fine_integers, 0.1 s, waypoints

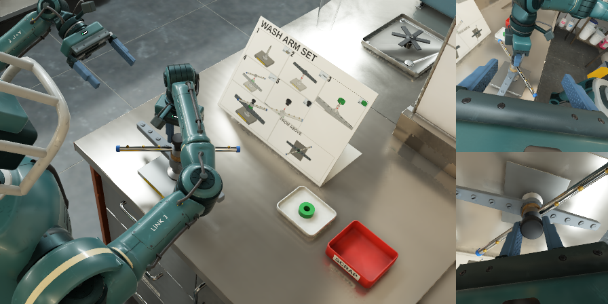R 523 73 151, -1 0 -100, -45 89 0, 34. L 454 237 308, 13 -91 -40, -98 -17 6, 110. Base. Camera -105 -645 1202, 50 43 -75, 72 -69 7
52255,7281,15145,7237,-30518,-14,3408,45444,23660,30791,16726,-13449,10288,11000,0,0,0

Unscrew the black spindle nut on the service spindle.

52225,7255,15154,16834,-26520,-221,2207,45433,23613,30795,16730,-13454,10287,11000,-24,-37,3
